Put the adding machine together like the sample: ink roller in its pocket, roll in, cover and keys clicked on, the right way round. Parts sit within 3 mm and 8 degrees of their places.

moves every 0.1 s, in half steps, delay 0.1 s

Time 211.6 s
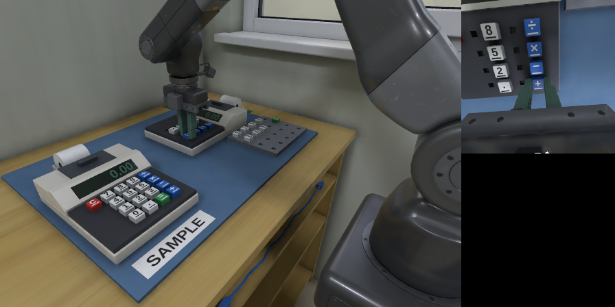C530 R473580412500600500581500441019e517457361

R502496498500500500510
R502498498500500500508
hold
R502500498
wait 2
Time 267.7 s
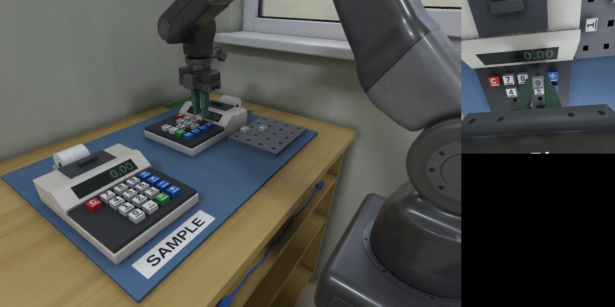C530 R480574433500600500581500441019e521460371

R502518500
R502518500
R500510498
R502506498
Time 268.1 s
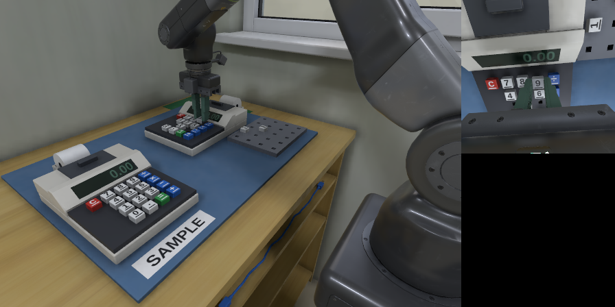C530 R480577433500600500581500441019e520461372

hold
hold
hold
R500500498500500500510
R500500498500500500503
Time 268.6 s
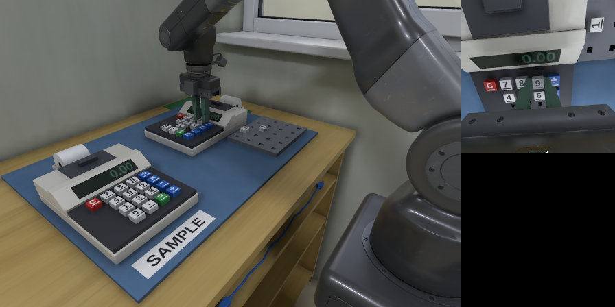C530 R480578433500600500581500441019e520461373

hold
hold
hold
hold
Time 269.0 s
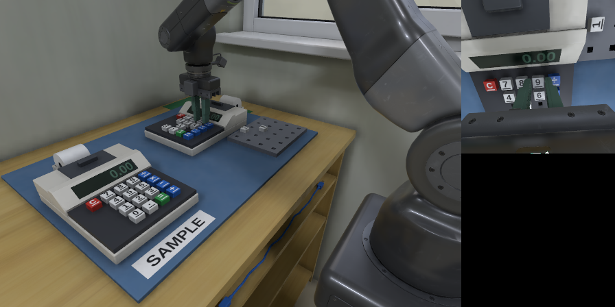C530 R480578433500600500581500441022e520462373

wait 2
R502494500
R502490498500500500486
R500492498
hold
